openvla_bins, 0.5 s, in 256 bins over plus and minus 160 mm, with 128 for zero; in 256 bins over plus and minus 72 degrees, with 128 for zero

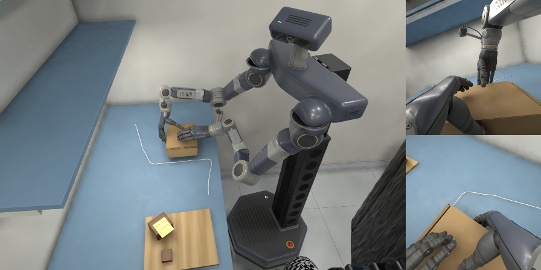R -157 -1 1424, 62 73 31, -79 60 17, 96, tips 15 -12 123, 21 105 125, 4 106 126, -13 107 121, -28 104 102. L -76 8 1411, -56 40 72, 82 18 54, 96, tips 15 14 122, 21 -106 124, 4 -106 125, -12 -107 122, -28 -103 103. Base. Camera 1026, -3 -74 -67

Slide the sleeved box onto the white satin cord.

111 175 76 128 127 127 230 128 128 128 128 129 128 128 128 128 128 128 128 128 128 128 111 176 76 128 127 128 238 128 128 128 128 128 128 128 128 128 128 128 128 128 128 128 128 128 128
